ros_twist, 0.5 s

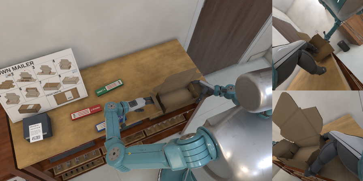R 412 -65 832, -2 97 -26, 100 3 2, 96, tips 14 -21 118, 22 115 120, 4 109 123. L 419 209 850, 2 -60 -80, -2 80 -60, 59, tips 15 -12 124, 21 -89 125, 4 -83 126. Base. Camera -40 516 1964, 45 -23 -87, -40 -91 3

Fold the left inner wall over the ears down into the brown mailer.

right_twist: {linear: {x: 0.000, y: 0.000, z: 0.000}, angular: {x: 0.00, y: 0.00, z: 0.00}}
right_gripper: {position: 0.096}
right_thumb: {thumb_x: 0.002, thumb_y: -0.006, thumb_z: -0.001}
right_index: {index_x: 0.001, index_y: 0.002, index_z: -0.001}
right_middle: {middle_x: 0.000, middle_y: 0.000, middle_z: 0.000}
left_twist: {linear: {x: -0.005, y: 0.096, z: 0.005}, angular: {x: 0.09, y: 0.00, z: 0.00}}
left_gripper: {position: 0.053}
left_thumb: {thumb_x: 0.000, thumb_y: 0.000, thumb_z: 0.000}
left_index: {index_x: 0.000, index_y: 0.008, index_z: 0.000}
left_middle: {middle_x: 0.000, middle_y: 0.000, middle_z: 0.000}
cmd_vel: {linear: {x: 0.000, y: 0.000}, angular: {z: 0.000}}
